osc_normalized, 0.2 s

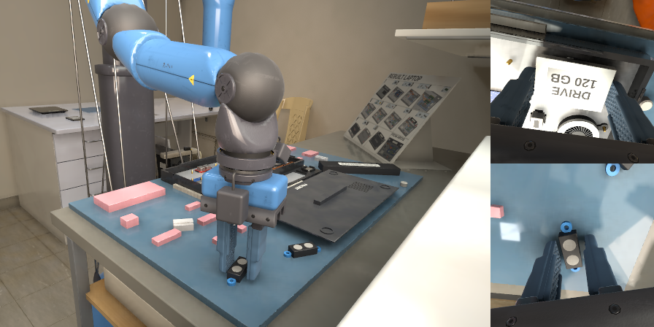R 640 -288 26, 0 0 -100, 95 33 0, 28. L 327 98 37, 0 0 -100, -2 100 0, 77. Base. Camera 879 -573 277, -62 73 -30, 75 66 5

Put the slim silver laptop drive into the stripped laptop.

[0.000, 0.000, 0.000, 0.000, 0.000, 0.000, 1.00, 0.003, -0.001, -0.018, 0.000, 0.000, 0.000, -0.96, 0.000, 0.000, 0.000]
